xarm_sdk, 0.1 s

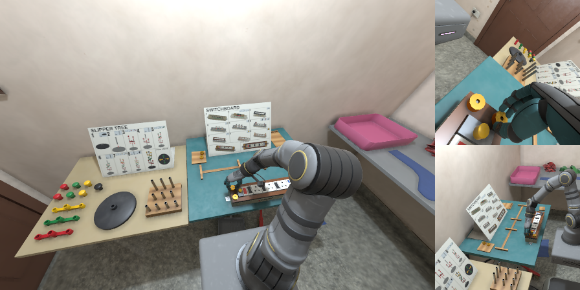R 363 9 69, -1 0 -100, 17 99 0, 17, tips 14 25 104, 20 54 105, 5 54 105. Base. Head -10 44. Camera 19 145 695, 71 -12 -69, -17 -98 0
arm.set_servo_cartesian([363.0, 8.8, 69.5, -179.7, -0.5, 170.3])
arm.set_gripper_position(175)
arm.move_thumb(14.0, 25.0, 104.0)
arm.move_index(20.3, 54.0, 105.3)
arm.move_middle(4.8, 54.4, 105.2)
base.move(0.0, 0.0, 0.0)
head.move(-9.9, 43.9)

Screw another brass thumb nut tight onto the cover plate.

arm.set_servo_cartesian([364.4, 9.2, 70.3, -180.2, -0.4, 187.8])
arm.set_gripper_position(187)
arm.move_thumb(14.1, 23.5, 104.0)
arm.move_index(20.2, 54.9, 105.4)
arm.move_middle(4.7, 55.4, 105.2)
base.move(0.1, 0.0, 0.0)
